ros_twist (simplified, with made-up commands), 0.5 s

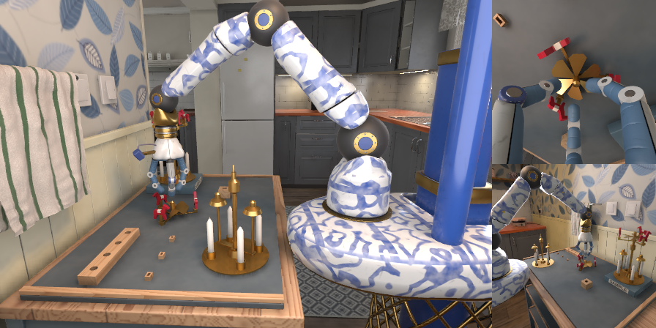R 545 -128 917, 1 1 -100, 36 -93 -1, 38, tips 0 -27 146, 23 13 146, -23 14 147. Camera 321 668 1191, 1 -97 -25, -100 -1 -1

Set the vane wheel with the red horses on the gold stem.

twist: {linear: {x: -0.002, y: -0.009, z: -0.009}, angular: {x: -0.01, y: 0.00, z: 0.10}}
gripper: {position: 0.037}
thumb: {thumb_x: 0.000, thumb_y: 0.003, thumb_z: 0.000}
index: {index_x: 0.000, index_y: 0.000, index_z: 0.000}
middle: {middle_x: 0.002, middle_y: -0.001, middle_z: 0.000}
